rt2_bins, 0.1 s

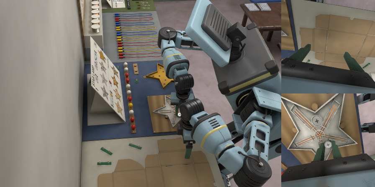R 344 12 33, 1 1 -100, -100 7 -1, 23. L 360 318 155, 0 0 -100, 0 100 0, 110. Base. Camera 569 1186 1222, -1 -74 -67, -100 0 1

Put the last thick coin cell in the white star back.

0 128 128 128 128 128 128 226 128 128 128 128 128 128 0 128 128 128
